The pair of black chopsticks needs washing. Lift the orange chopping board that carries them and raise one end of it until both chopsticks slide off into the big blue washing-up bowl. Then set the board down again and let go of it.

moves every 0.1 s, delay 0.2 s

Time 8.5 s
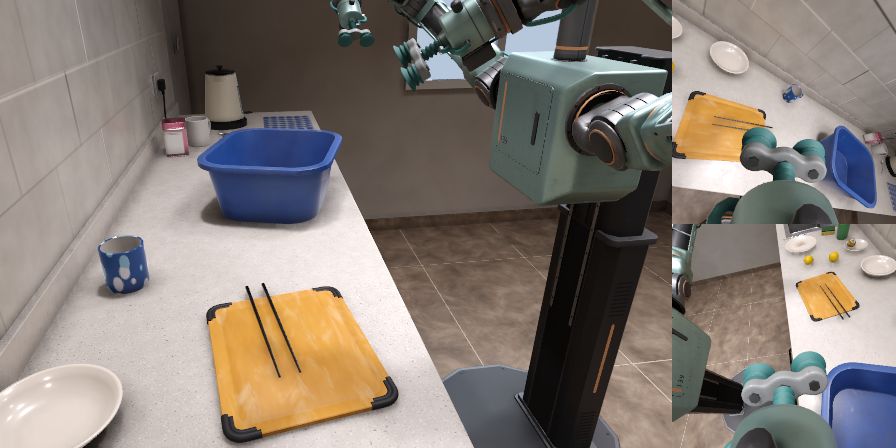C525 R514520535516563424403497477040e558500633 L526518405419557515488458590040e624521371

hold
L501506499499500499500
R500500500 L501517498498499498500
L500529496497498497500
L500539495494498495500
L500545494492497492500
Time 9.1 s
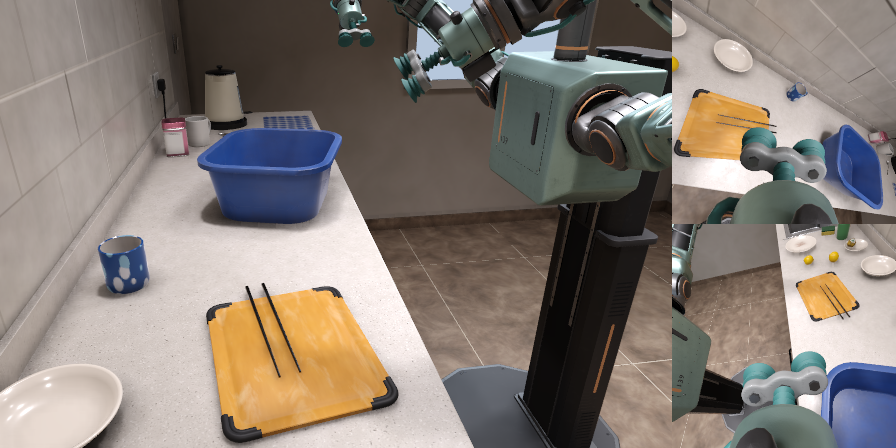C525 R514520535517563424403497477040e558500633 L526525405420559513485461591040e625523370

L499548494490496490500
L497549494489495489500
L497549493488495489500
L496548493489495489500
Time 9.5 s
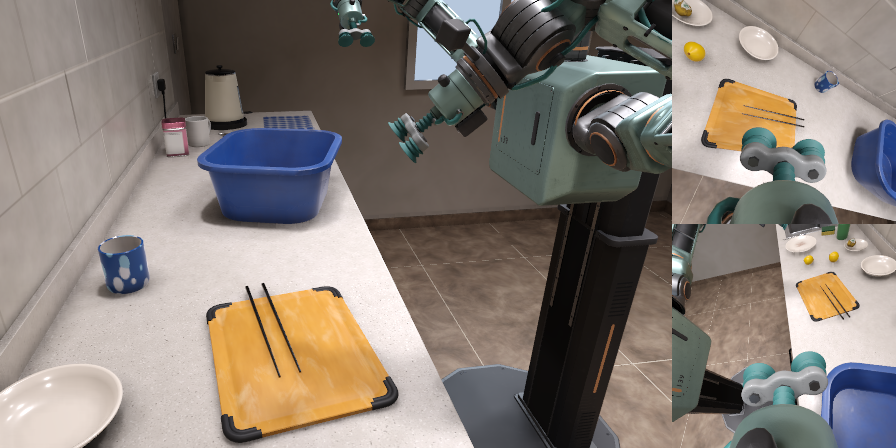C525 R514520535516563424403497477040e558500633 L526545402429571499476477594040e622524370

L495549492489495489500e480489506
L494549492490496491500e481486508
L494549493491496492500e480488508
L493549493493497493500
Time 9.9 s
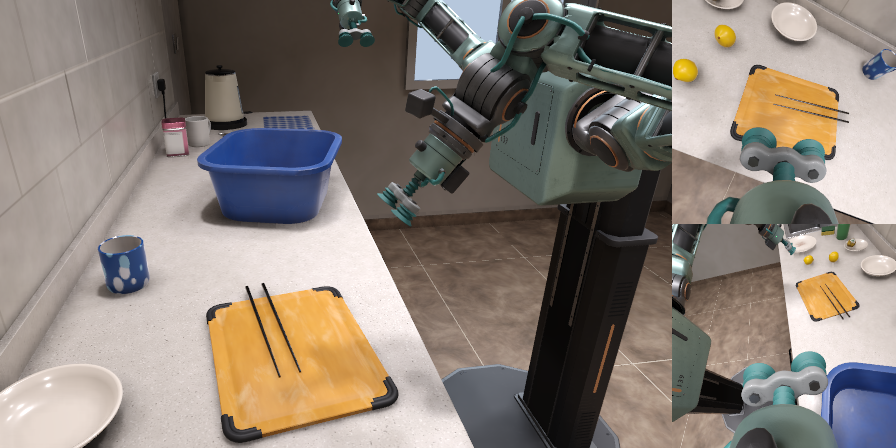C525 R514520535516563424403497477040e558500633 L523567398442580483467496594040e614520372

L492548492495498495500
L492546492497498497500
L492543492498499498500
L493535494498499499500
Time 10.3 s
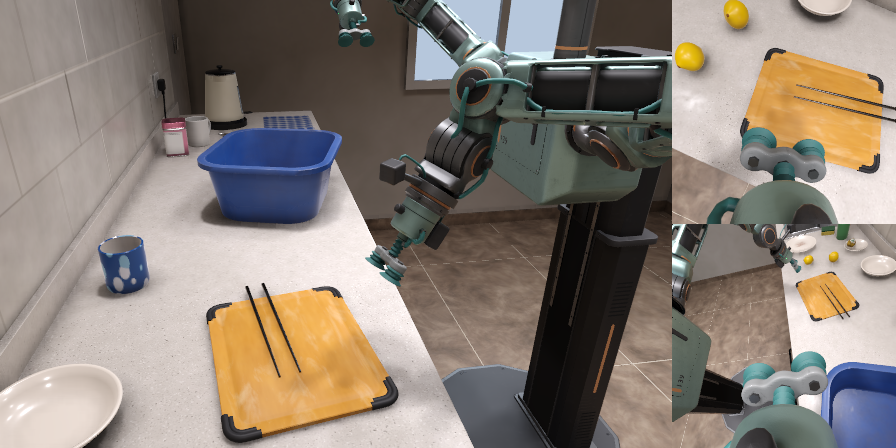C525 R513520535516563424403497477040e558500633 L520588395450583475464507593040e604521374

L495527496498499499500
L497516498
hold
hold
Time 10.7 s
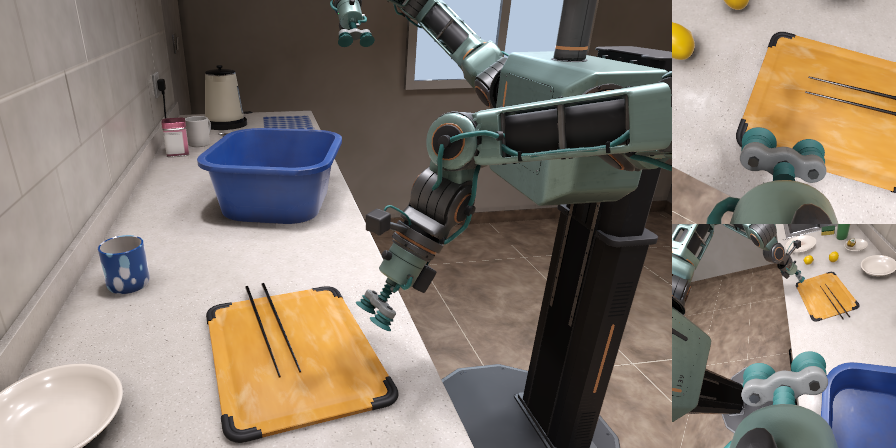C525 R513520535516563424403497477040e558500633 L518600393452583472463510592040e599524375

hold
hold
L493507497504501496460
L488515494507501492500
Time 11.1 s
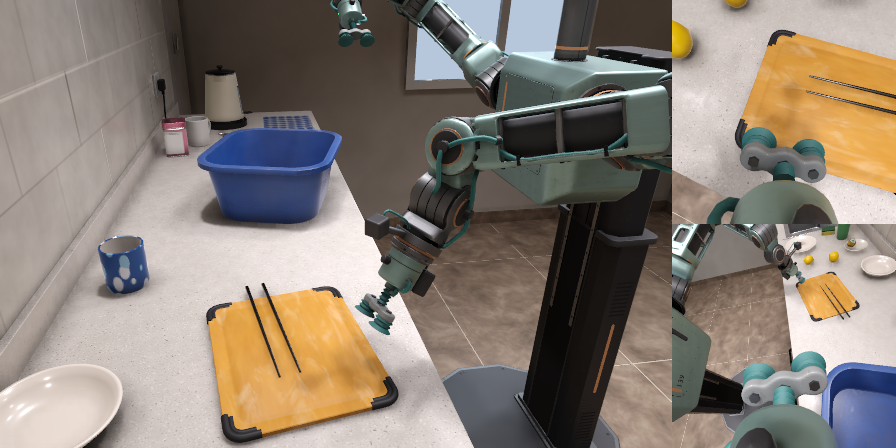C525 R514520535516563424403497477040e558500633 L518600393452583472463509592040e599524375

L487518493509501489500
L488517494511501488500
L491515496512501488500
L493514497512502488500
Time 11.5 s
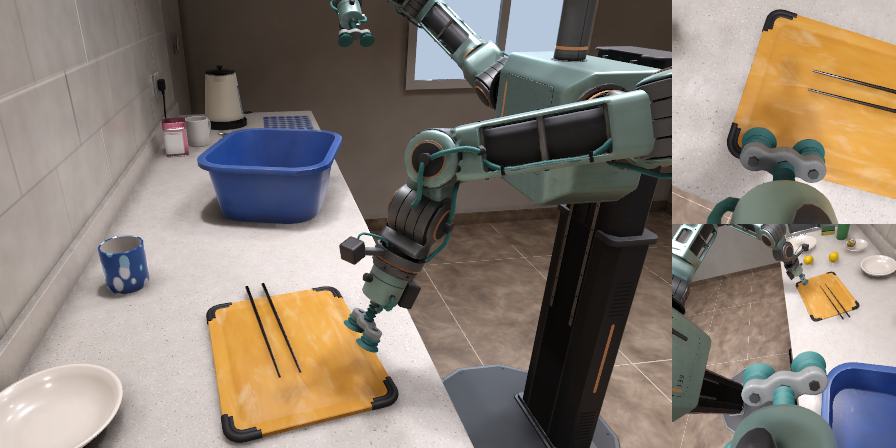C525 R513520535516563424403497477040e558500633 L513607390464592485465502594000e593525377

L495515498511502488500
L496516498510501488500
L498517499508501491500
L499518499505501495500
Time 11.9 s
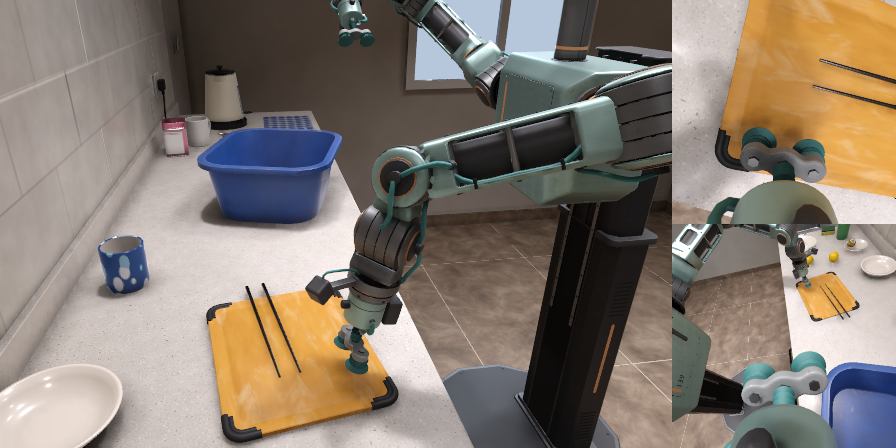C525 R514520535516563424403497477040e558500633 L510614389481598502466492594000e584527380

L500516499502500498500
L501512500
L501506501
hold
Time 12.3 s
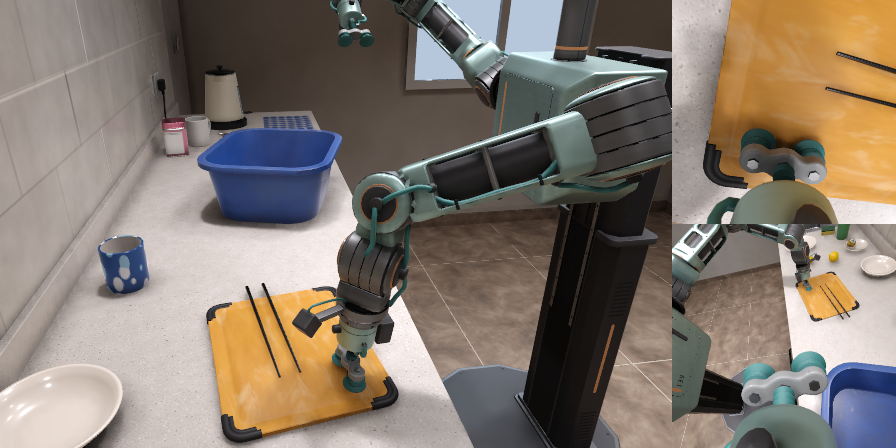C525 R514520535516563424403497477040e558500633 L510621389486599507466489593000e580531382

hold
L500494500501500501500
L500485501501500502500
L499469503
L500454505
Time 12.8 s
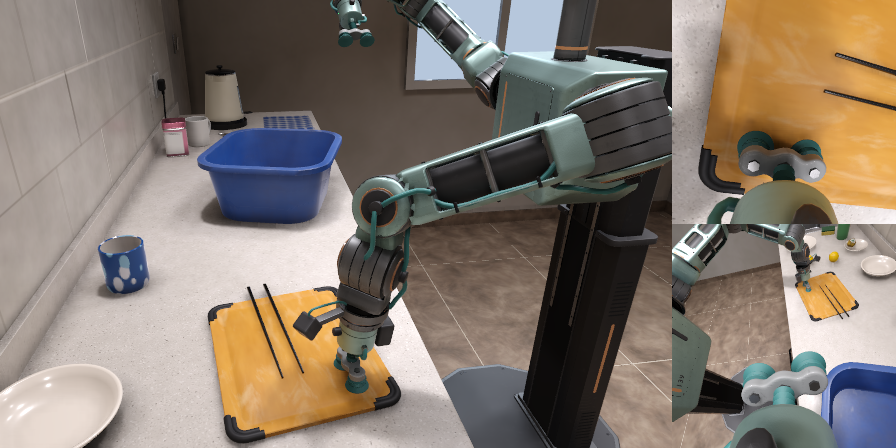C525 R513520535517563424403498477040e558500633 L510620389487599507466489593000e581529382

L500447510502500503500
L499446515502501503500e510480501
L496447521502504502500
L494450527502506502500
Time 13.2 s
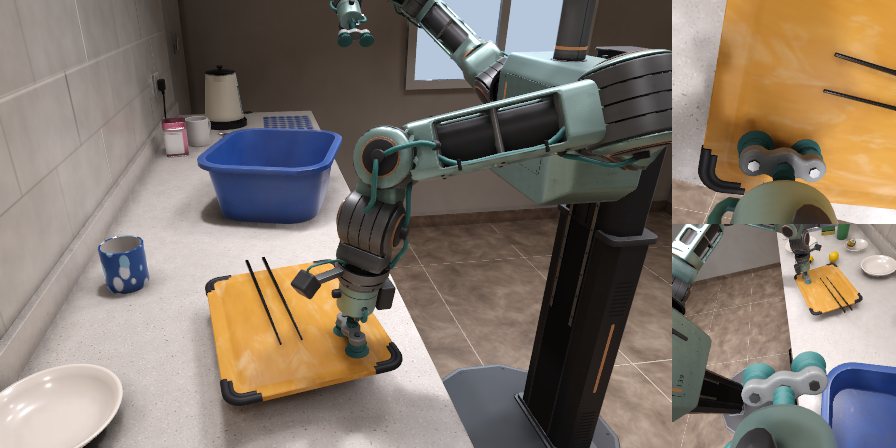C525 R514520535517563424403497477040e558500633 L510602392486599506466489594000e584520383

L493457534502507502500
L492463541502508502500
L491470547502509502500
L490477549502509503500
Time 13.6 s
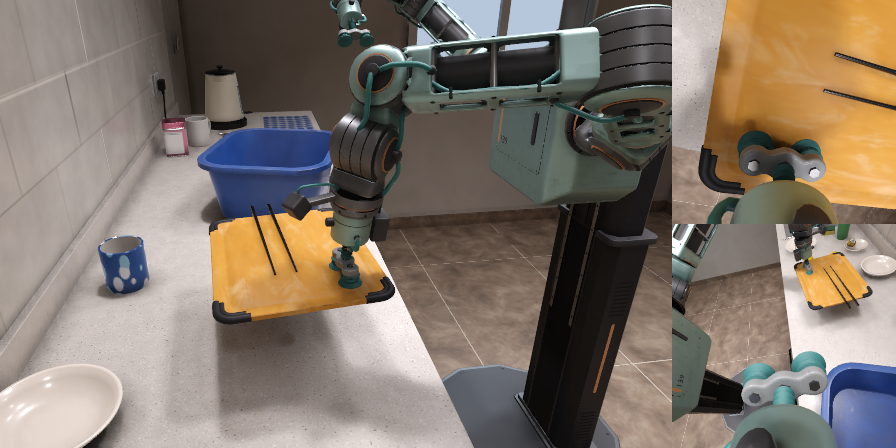C525 R513520535517563424403498477040e558500633 L507583404488599508475489596000e580510390

L491484551502508502500
L492489553502508502500
L492492553502507502500
L493494554503505502500
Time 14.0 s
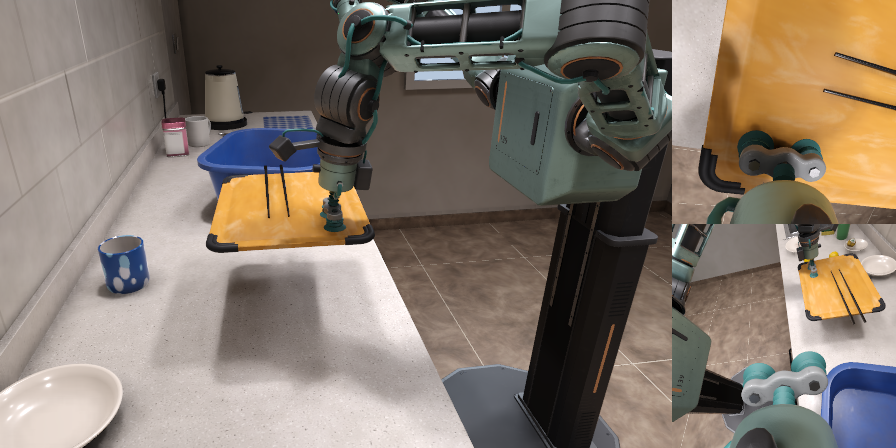C525 R513520535517563424403498477040e558500633 L502574426489599509488489599000e573504401

L494496554503504502500
L494498553503504502500
L495500550
L496500543502502502500
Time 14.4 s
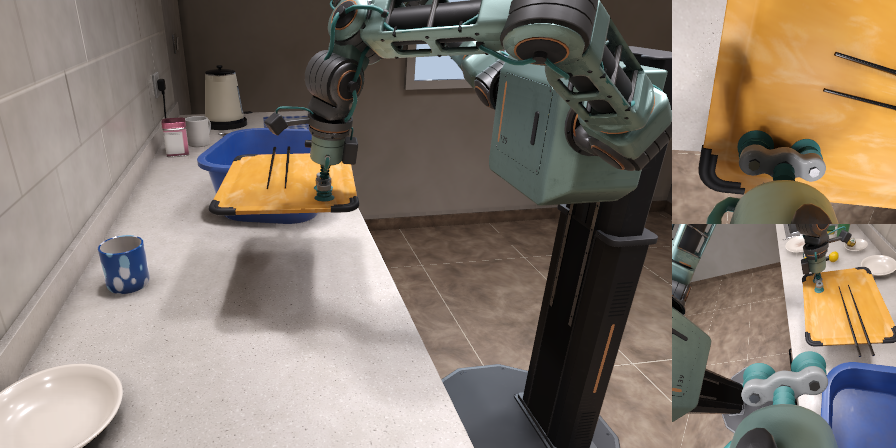C525 R513520535517563424403497477040e558500633 L498573449489599510495489599000e564502413

L498500534
L499499523
L500498511
hold
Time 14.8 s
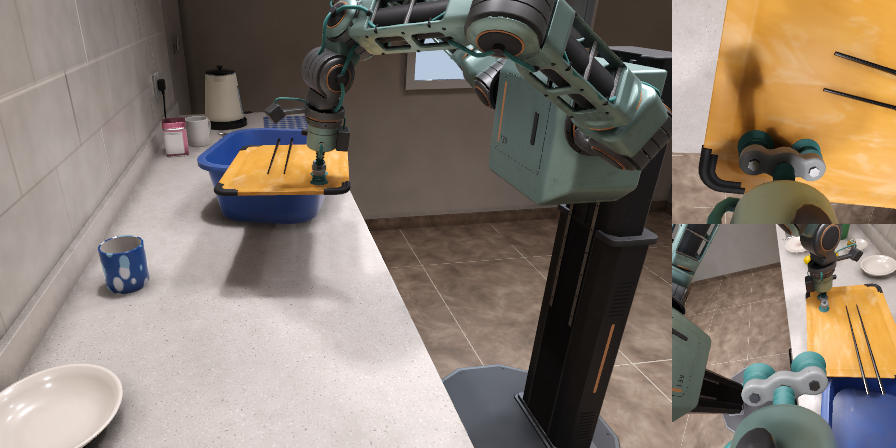C525 R513520535517563424403497477040e558500633 L496574467490599510497490599000e559502423

L500498499
L500498499503500502500
L500498500504500503500
hold
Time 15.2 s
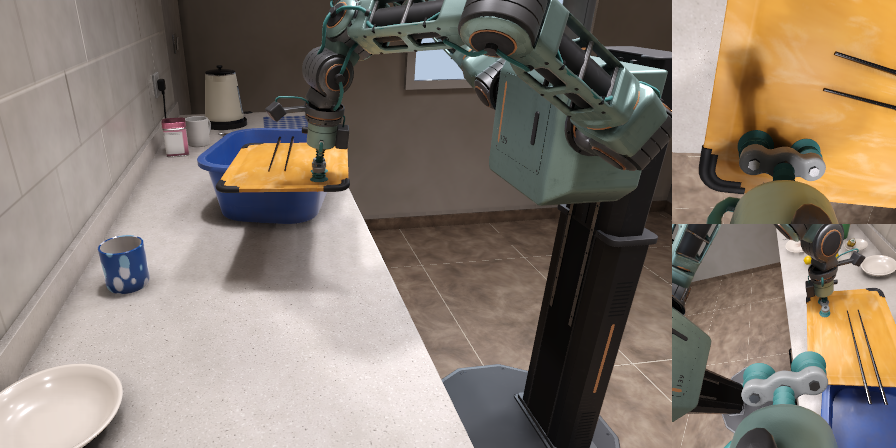C525 R513520535517563424403497477040e558500633 L496574468489599510497489599000e558502423

hold
hold
hold
L500492500500500502500
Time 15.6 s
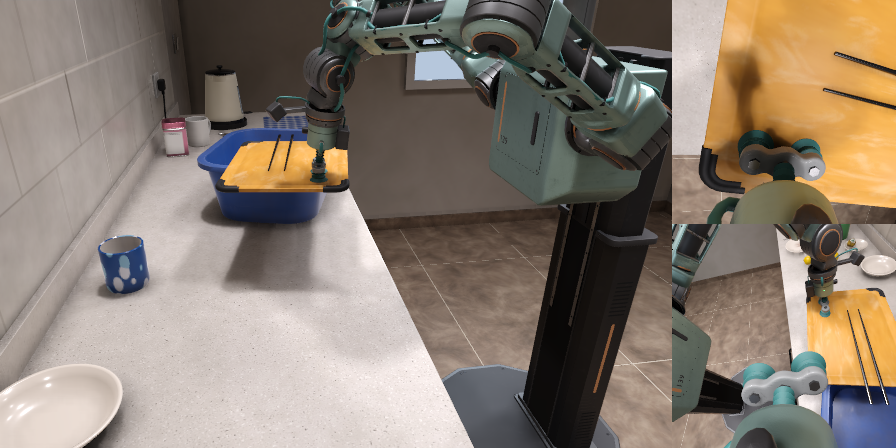C525 R513520535517563424403497477040e558500633 L496574469488599512498488599000e559503422

L500486501496500502500
L501482504493500502500
L501481507491500502500
L500481508490500503500e503479538
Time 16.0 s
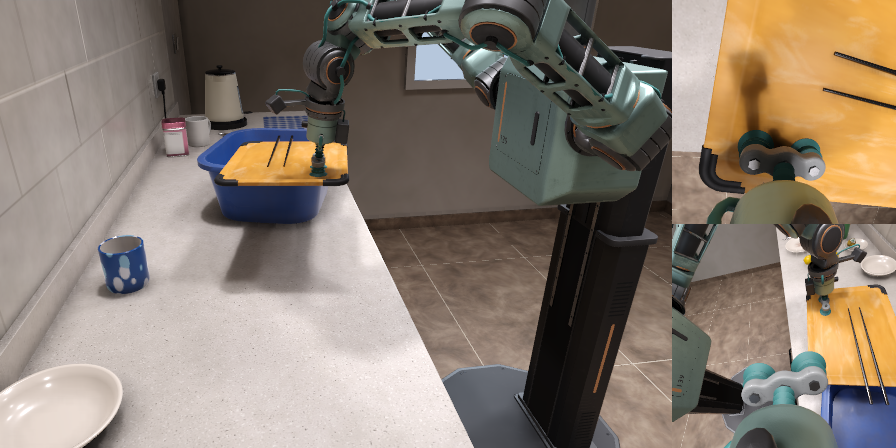C525 R513520535517563424403498477040e558500633 L496570469488599504497496600000e559499428

L500480509489500503500e505479542
L500478509490500503500e506482542
L501477508490500502500e509483543
L501476507491500502500e511484544
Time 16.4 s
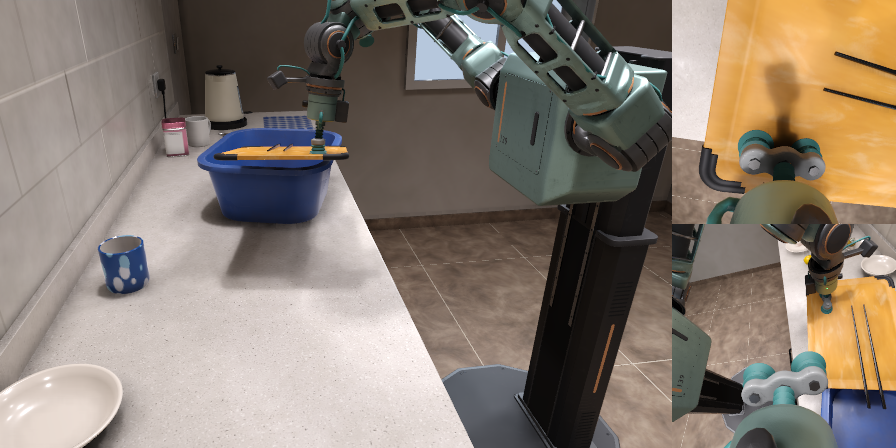C525 R513520535517563424403498477040e558500633 L495562473488598484497515599000e561490447

L501477507491500503500e512487542
L501482506494500503500e508492532
L500487505496501503500e504496521
L500492501e500498510
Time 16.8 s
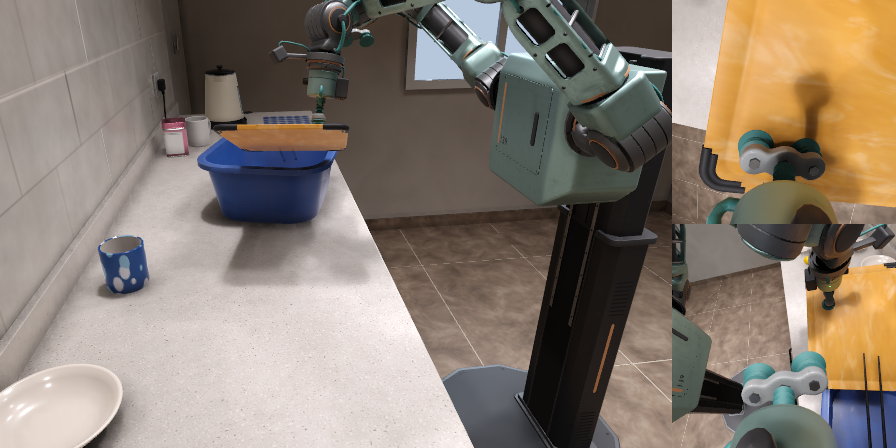C525 R513520536517563424403497477040e558501633 L495553477489594469497531595000e566486465

Le499499503
L502500491503500502500
hold
hold
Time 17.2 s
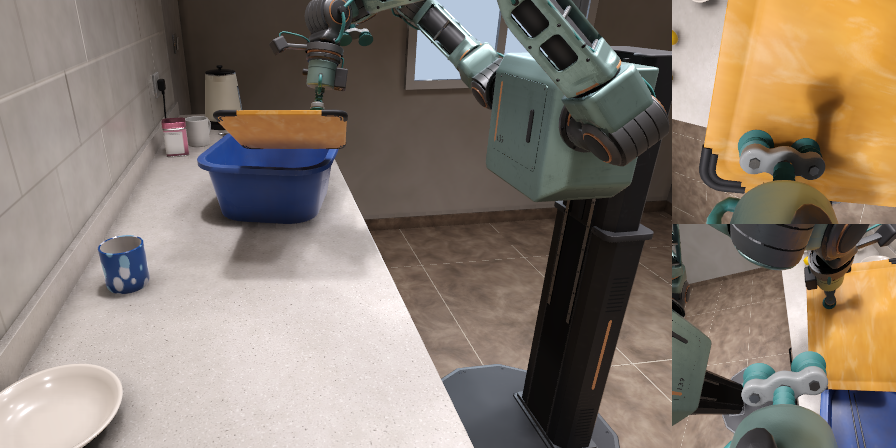C525 R513520539517562423403497477040e556499631 L495551480488593465498535594000e567485464

hold
hold
hold
L502498481
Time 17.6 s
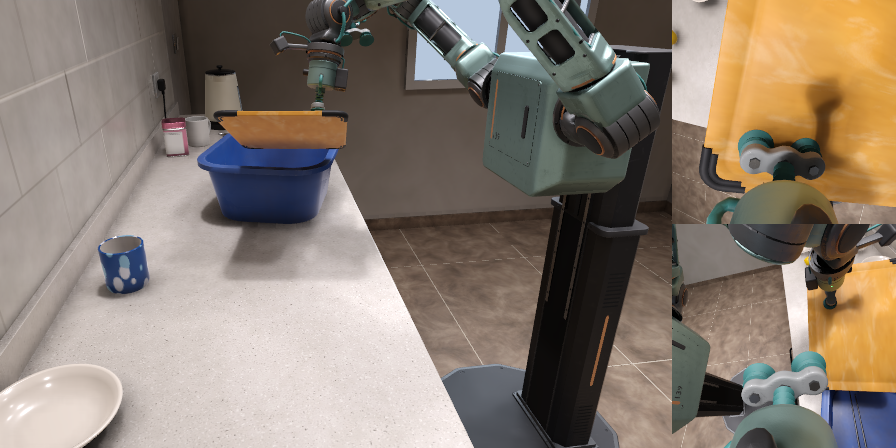C525 R514520537517562423403498477040e554498627 L495551479488593466497534594000e567484457

L503496471503500501500e500497526
L504497460505498501500e501495512
L504500453506497502500e500496497
L505504448508496503500e500498485
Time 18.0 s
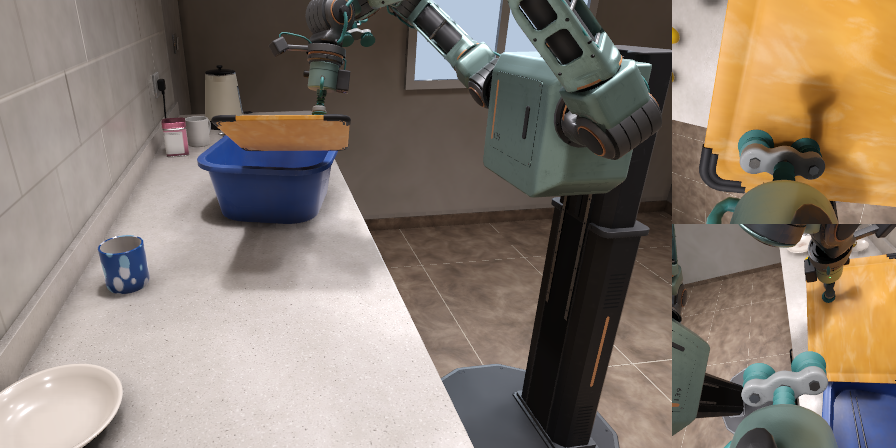C525 R514520535517562424403498477040e554497627 L497551468489594469497531595000e569482450

L506509448509496503500e500500479
L506514448511495503500e500504475
L506517450512495503500e500507473
L507520453512495503500e502509470
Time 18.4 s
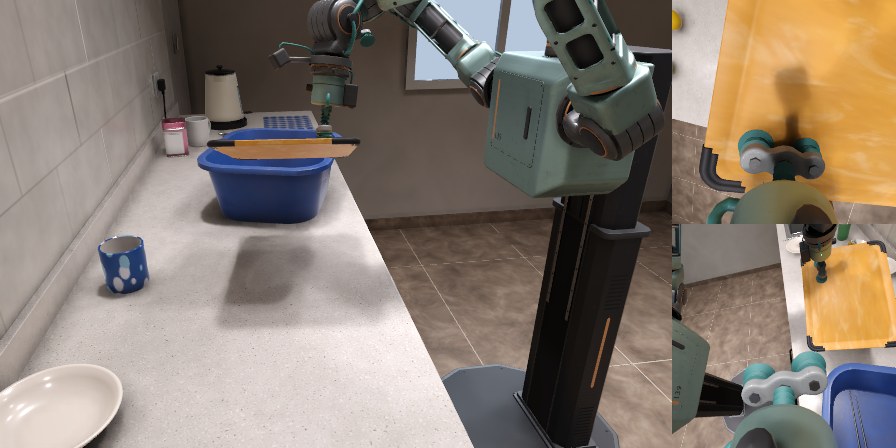C525 R514520535517563424403498477040e555498628 L500555445490597478490521597000e574483430

L507523456511494503500e502512469
L507525462511494503500e504516467
L507527466511494503500e506520465
L506528471511494504500e509523462
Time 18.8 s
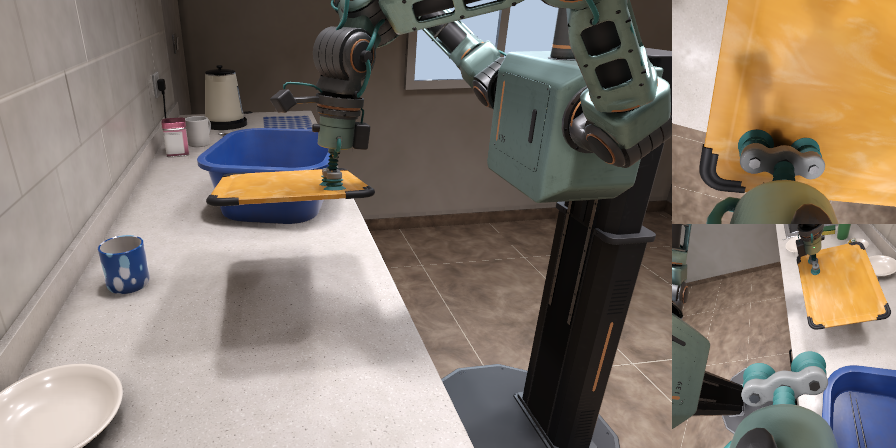C525 R514520532516563424403497477040e556499631 L504567422489599493481505598000e577490412

L506530473510494504500e510526461
L506533468508495504500e511529462
L508539461508495504500e510530466
L507542460507495504500e508529472
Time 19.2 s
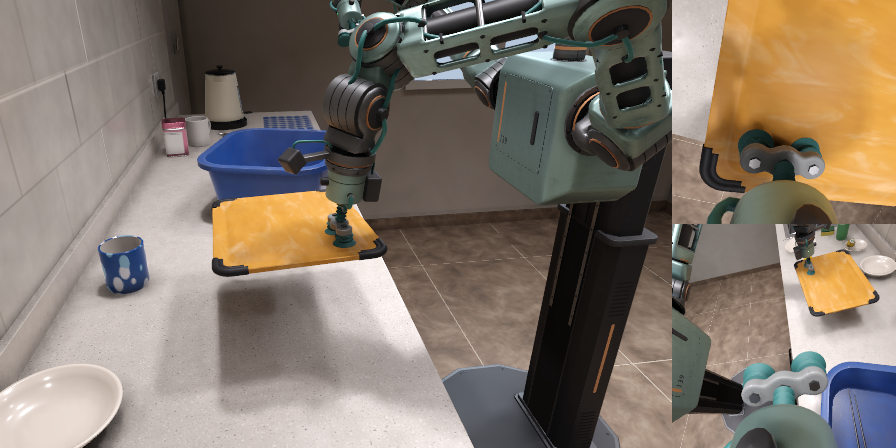C525 R513520537516562423403497477040e558500634 L506581409487599504472492596000e581500397

L506542463504495503500e504528478
L504541473502497503500e500526483
L502539482e496526487
L502533489e496523490
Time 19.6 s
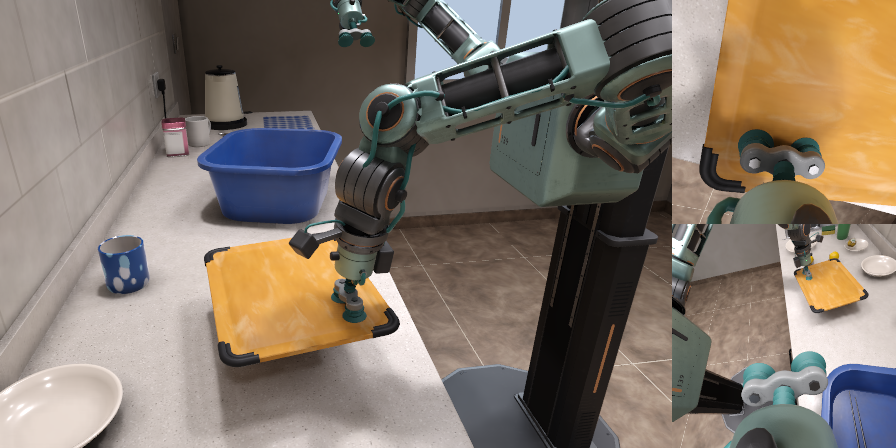C525 R514520534517563424403497477040e558500633 L509601393485599509466487593000e583511388

L502526492e498518492
L501513495e500510495
Le502505497
hold
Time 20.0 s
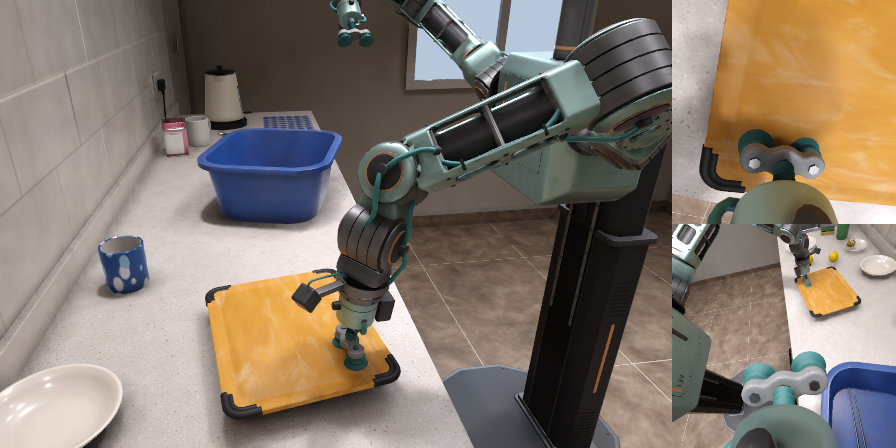C525 R513520535516563424403498477040e558500633 L510613389485599508466487593000e581518386

hold
L501506500
L501514497
L500517497
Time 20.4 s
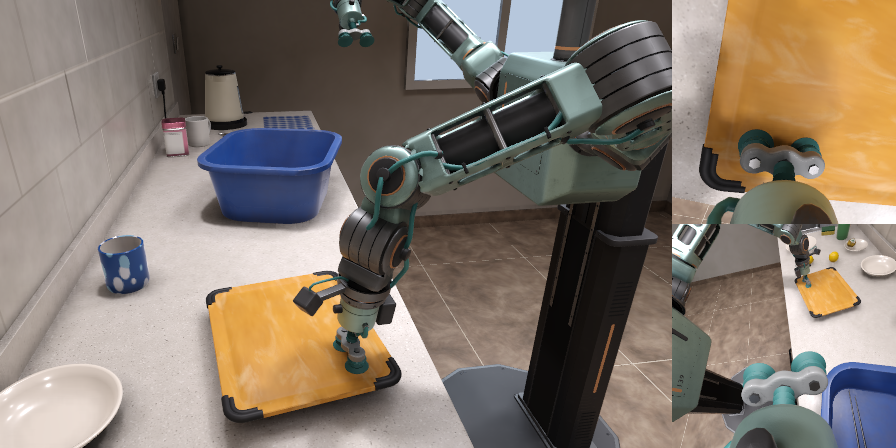C525 R514520535517563424403497477040e558500633 L510614390485598508466487593000e581519386

L500514498
L500510500
L501506500
hold
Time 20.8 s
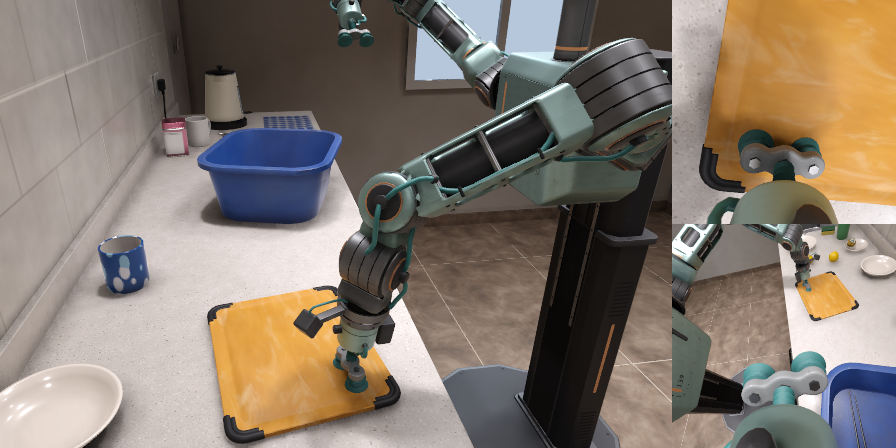C525 R513520535517563424403498477040e558500633 L510620389484598508466487593000e579522385

L501505500
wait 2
L501505500500500499530
L501504500
L501503500500500500500
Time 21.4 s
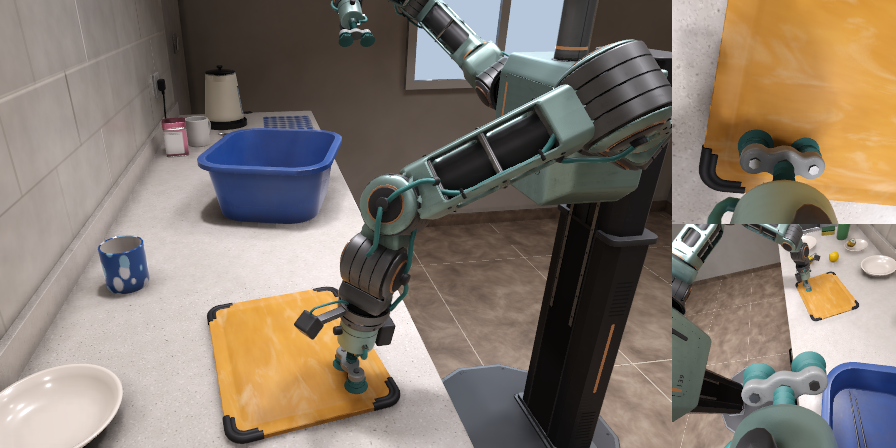C525 R514520535516563424403497477040e558500633 L510620389484598508466487593000e579523385

L501499500
L501489500499500502500
L503479501497499504500
L505471503493499507500
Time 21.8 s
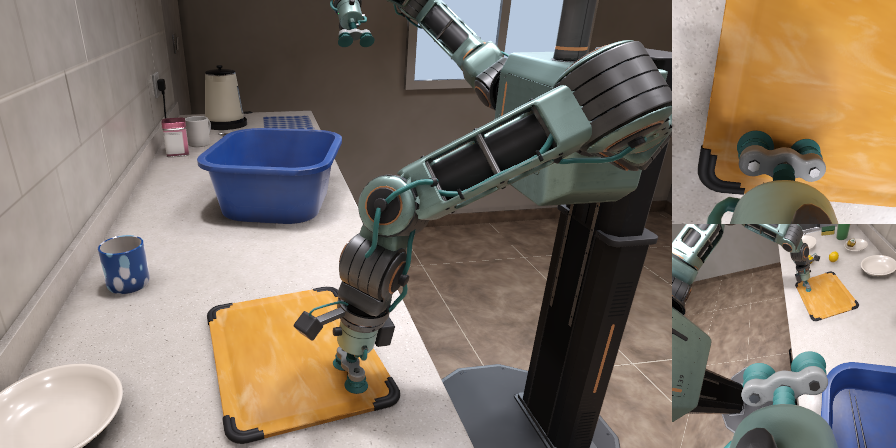C525 R513520535517563424403498477040e558500633 L510620389484598508466487593040e580522385

L507466504489499510500e525482492
L511465506488498512500
L514466507488498513500
L517468508487499512500
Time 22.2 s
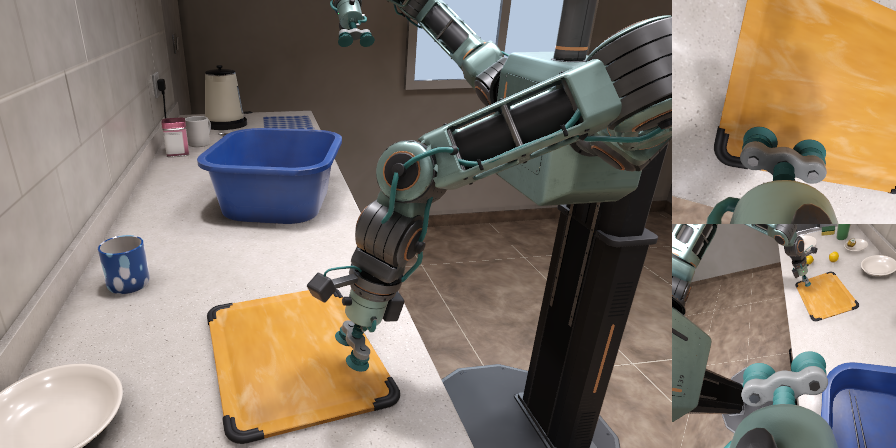C525 R514520535517563424403497477040e558500633 L512607390472596495466495594040e590514382

L519471509488499511500
L517478509491499509500
L513484507493499506500
L507492504496499503500
